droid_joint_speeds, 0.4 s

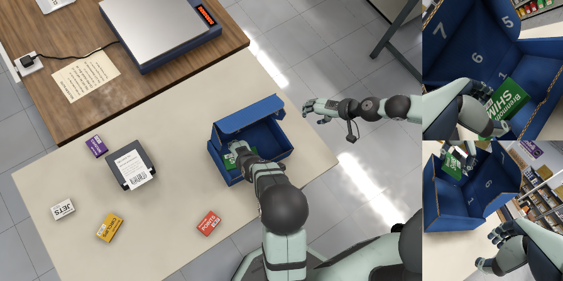R joints 134 56 32 117 18 3 -71, 512 -210 129, 14 10 -98, 79 58 18, 38, tips 12 14 104, 18 65 105, 3 65 105, -10 65 102. L joints 143 -11 20 116 10 11 10, 499 56 109, -1 0 -100, -98 17 1, 47, tips 12 -10 104, 18 -69 106, 3 -70 105, -11 -71 102. Torso joints 744. Base. Camera 211 340 1210, 32 -19 -93, -45 -89 3

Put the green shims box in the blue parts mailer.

[0.00, 0.00, 0.00, 0.01, 0.00, 0.01, 0.00, 0.53, 0.000, 0.000, 0.000, 0.000, 0.000, 0.000, 0.000, 0.000, 0.000, 0.000, 0.000, 0.000, -0.41, -0.01, 0.29, -0.48, 0.63, -0.14, 0.30, 0.59, 0.000, 0.000, 0.000, 0.000, 0.000, 0.000, 0.000, 0.000, 0.000, 0.000, 0.000, 0.000, 0.001, 0.000, 0.000, 0.000]
